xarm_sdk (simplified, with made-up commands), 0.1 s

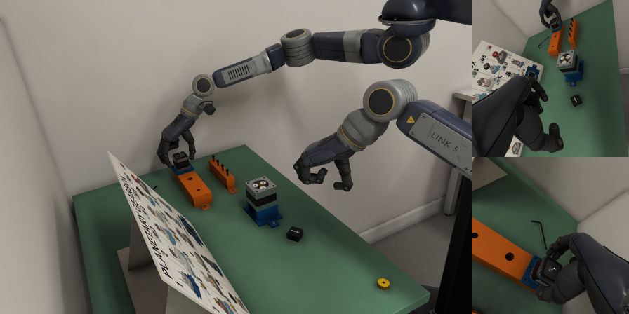R 605 -537 72, 0 0 -100, 100 1 0, 58, tips 15 11 124, 23 83 125, 6 83 125, -10 40 66, -21 39 60. L 437 -56 171, 0 0 -100, -57 82 0, 27, tips 16 -18 107, 16 -76 108, 6 -44 74, -10 -40 66, -22 -39 60. Base. Camera 845 470 607, -34 -81 -47, -90 43 -9
right.set_servo_cartesian([605.3, -537.5, 71.9, 179.9, 0.0, 90.4])
right.set_gripper_position(510)
right.move_thumb(15.0, 10.6, 124.4)
right.move_index(23.3, 83.0, 125.3)
right.move_middle(6.5, 83.2, 125.4)
right.move_ring(-10.0, 40.3, 65.9)
right.move_little(-21.3, 39.1, 59.5)
left.set_servo_cartesian([437.1, -55.8, 170.6, 179.9, -0.1, -144.9])
left.set_gripper_position(239)
left.move_thumb(15.9, -17.7, 106.7)
left.move_index(16.3, -75.6, 107.8)
left.move_middle(6.3, -43.8, 73.9)
left.move_ring(-10.1, -40.0, 65.9)
left.move_little(-21.7, -38.7, 59.7)
base.move(0.0, 0.0, 0.0)

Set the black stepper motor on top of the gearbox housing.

right.set_servo_cartesian([605.3, -537.6, 72.1, 180.0, 0.0, 90.4])
right.set_gripper_position(429)
right.move_thumb(15.0, 15.6, 124.4)
right.move_index(23.3, 78.0, 125.3)
right.move_middle(6.5, 78.2, 125.4)
right.move_ring(-10.0, 40.3, 66.5)
right.move_little(-21.0, 39.1, 60.1)
left.set_servo_cartesian([437.0, -55.9, 170.5, 179.9, -0.1, -144.9])
left.set_gripper_position(240)
left.move_thumb(15.9, -17.6, 106.7)
left.move_middle(6.3, -43.8, 74.0)
left.move_ring(-10.2, -40.1, 65.7)
left.move_little(-21.4, -38.7, 59.8)
base.move(-0.1, 0.1, 0.0)
